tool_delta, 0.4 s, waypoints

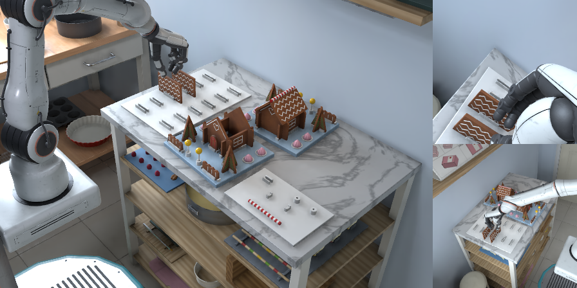R -163 910 1627, 1 100 0, 73 -1 68, 20, tips 21 46 177, 34 87 178, 9 86 178, -14 57 94, -30 55 84. Base. Camera 1031, 1 61 79, 100 -1 0

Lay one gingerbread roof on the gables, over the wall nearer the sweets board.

R498502539500500500501t500500500i500500500m500500500r500500500l500500500
